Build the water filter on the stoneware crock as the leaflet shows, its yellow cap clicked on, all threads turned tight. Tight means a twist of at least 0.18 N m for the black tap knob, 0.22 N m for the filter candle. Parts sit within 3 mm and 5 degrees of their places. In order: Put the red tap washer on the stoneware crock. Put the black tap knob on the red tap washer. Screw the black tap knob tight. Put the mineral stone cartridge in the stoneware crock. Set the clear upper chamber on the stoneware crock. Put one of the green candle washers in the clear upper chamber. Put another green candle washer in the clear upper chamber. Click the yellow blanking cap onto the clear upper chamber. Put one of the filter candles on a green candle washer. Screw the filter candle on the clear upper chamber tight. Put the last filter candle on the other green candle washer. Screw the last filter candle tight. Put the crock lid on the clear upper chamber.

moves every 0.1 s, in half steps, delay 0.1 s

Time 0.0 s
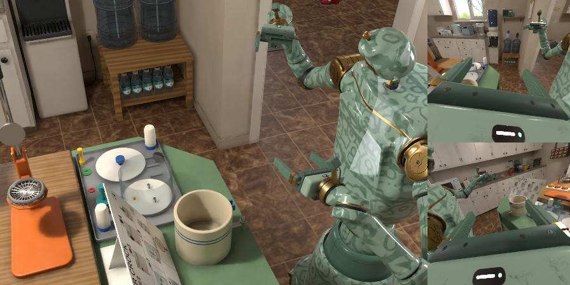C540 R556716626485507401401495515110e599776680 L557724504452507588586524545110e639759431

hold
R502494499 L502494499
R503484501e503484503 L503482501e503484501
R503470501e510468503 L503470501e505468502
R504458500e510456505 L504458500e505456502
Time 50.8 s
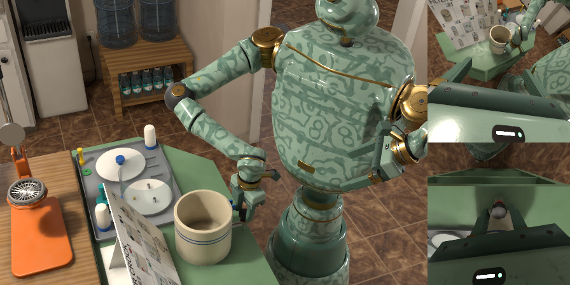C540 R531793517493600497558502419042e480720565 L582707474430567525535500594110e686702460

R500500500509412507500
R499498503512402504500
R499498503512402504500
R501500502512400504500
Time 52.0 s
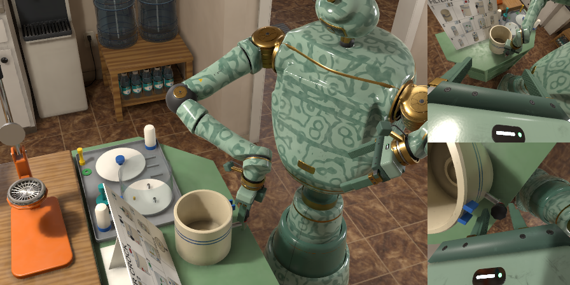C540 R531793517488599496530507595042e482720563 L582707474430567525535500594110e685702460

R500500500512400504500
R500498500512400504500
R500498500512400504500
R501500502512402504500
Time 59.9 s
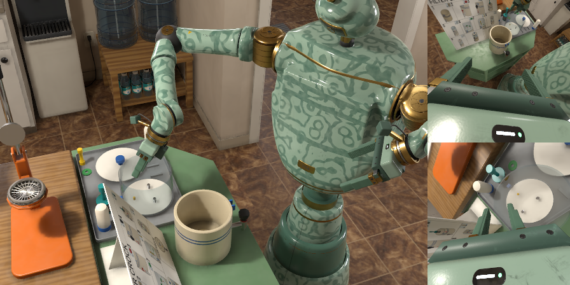C540 R447772538454587480514529595037e470702618 L582707474430567525535500594110e686702460

R401514505528442534500
R413520503528444534503
R442528500523454528500
R473532502518468519500
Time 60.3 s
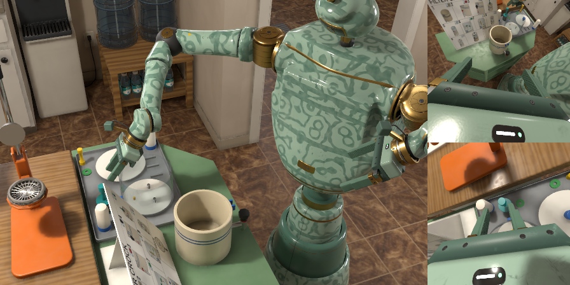C540 R426776538444579475469508595040e471703618 L582707474430567525535500594110e686702460

R490522502509484512500
hold
hold
R500500500500500500500
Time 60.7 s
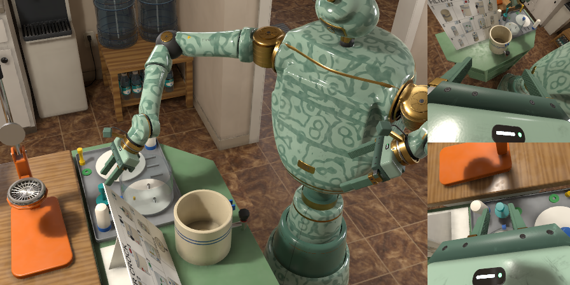C540 R424779538441576473459500591040e470705617 L582707474430567525535500594110e686702460

hold
R500504500
R492518496
R483534494
R480540493
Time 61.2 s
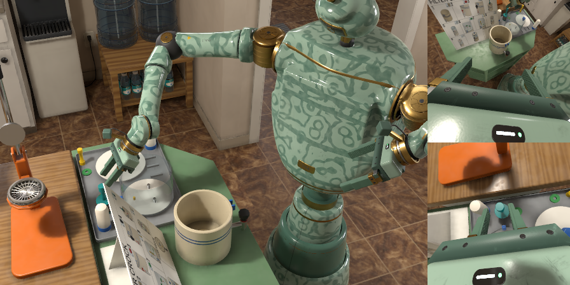C540 R423781538441576474459500591040e470706615 L582707474430567525535500594110e686702460

R485536493500498500500
R490526497
R494518500500500500500
R496508500
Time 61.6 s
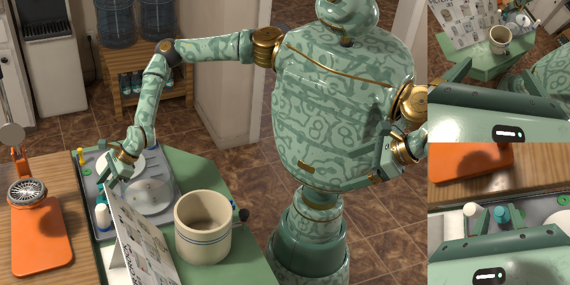C540 R420790536442577473458500591040e470710611 L582707474430567525535500594110e686702460

hold
hold
R501498502500500500460
hold
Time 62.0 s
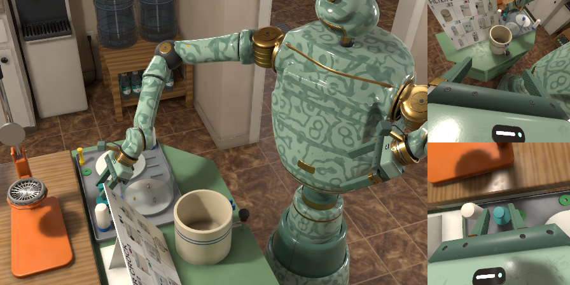C540 R419791536442577473458500591040e470710610 L582707474430567525535500594110e686702460

hold
hold
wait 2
R502476499e497482503
R502450499500498500500
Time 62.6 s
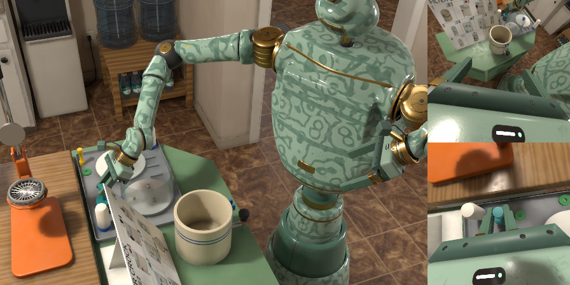C540 R419791536442577473458500591021e470710610 L582707474430567526535500594110e686702460

R502422499501494497500
R502402499501488497500
R503392497501486497500
R507392495501484497500
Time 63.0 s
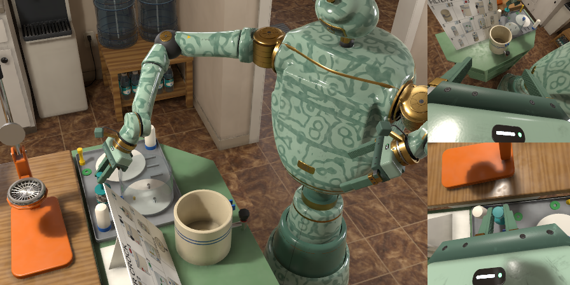C540 R419775536444578471454499589021e470703616 L582707474430567526535500594110e685703460

R520396490501482497500
R539406483499482498500
R565426474499480498500
R585448466499480498500
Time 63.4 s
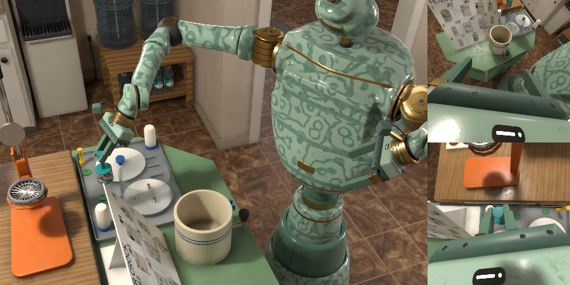C540 R424753534449579465443499582021e471696622 L582707474430567526535500594110e685703460

R597474462499482498500e499486496
R601492462499484498500e496488484
R605500461500484500500
R605502461500484500500
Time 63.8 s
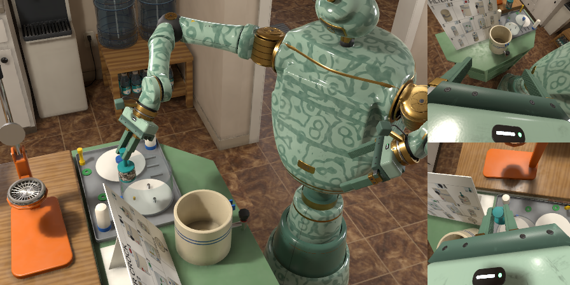C540 R444746527455579458432500573021e471693622 L582707474430567526535500594110e686702460

R603502461500484500500
R603500461500484500500
R604500463499484498500
R604504463497484499500e494490438
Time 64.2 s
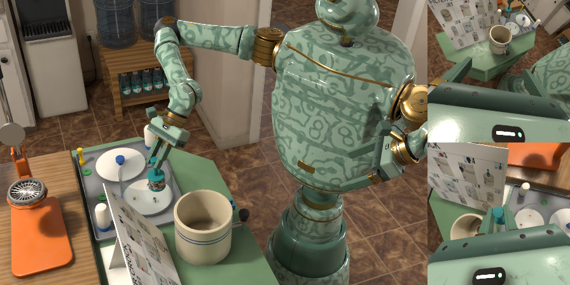C540 R467747519460579453424499565021e470693614 L582707474430567525535500594110e685702460

R604508463498484501500
R600516465498484501500
R588538467498482501500
R572558475497480503500
